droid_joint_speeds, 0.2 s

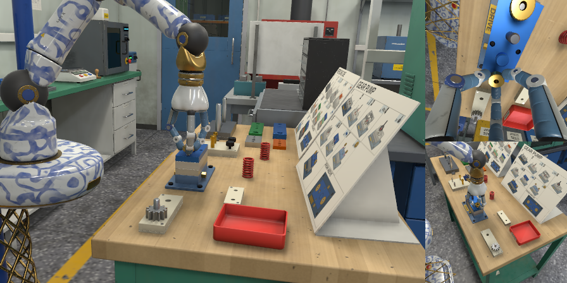R joints 130 -30 123 106 29 61 -13, 486 51 952, -2 0 -100, 100 -9 -2, 23, tips 0 -19 146, 17 10 146, -18 10 146. Torso joints 497. Base. Camera 811 -840 1210, -28 93 -25, 96 29 4

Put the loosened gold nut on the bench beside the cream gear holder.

[0.04, 0.06, 0.07, -0.05, -0.13, 0.04, -0.54, 0.94, 0.000, 0.006, 0.001, -0.005, -0.005, -0.005, 0.009, -0.008, -0.004, 0.000, 0.000, 0.000, 0.00]
